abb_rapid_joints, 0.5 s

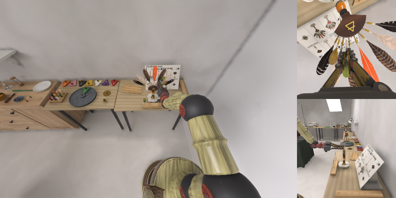R joints -16 5 68 74 -1 -48 26, 779 223 262, 94 29 -16, -20 89 42, 5. Torso joints 254. Base. Camera 52 207 938, 61 11 -79, 17 -98 0
MoveAbsJ [-16.3,4.6,68.2,74.3,-0.8,-48.3,25.5], vmax, fine, tool0;
g_MoveTo 5.2;
Set_torso [253.9];
Set_base [0.0,0.0,0.0];

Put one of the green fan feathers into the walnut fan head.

MoveAbsJ [-16.6,5.5,67.9,74.1,-1.4,-46.9,25.6], vmax, fine, tool0;
g_MoveTo 0.0;
Set_base [0.1,0.0,0.0];
